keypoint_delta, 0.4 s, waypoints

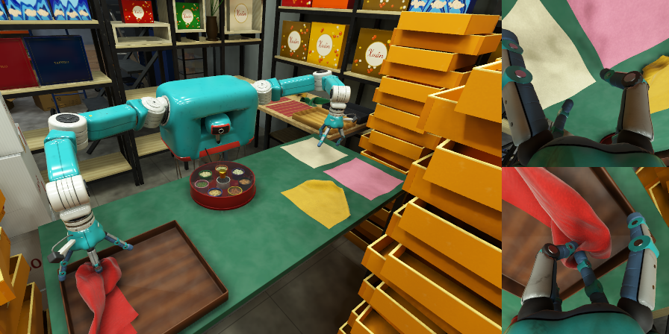R -378 586 462, 6 100 -7, -59 9 80, 0, tips 0 -23 125, 76 0 122, 0 -12 119, -83 0 119. L 378 518 1096, 0 100 1, 72 0 -70, 61, tips 0 37 123, 97 0 108, 0 -37 123, -95 0 110. Base. Camera 648, 2 52 85, 100 -4 0

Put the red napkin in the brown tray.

R497517504493501507493499507t500534478i500500500m500472471r498500499 L500500500497500503503500497t500500500i500500500m500500500r498500498 B500500500
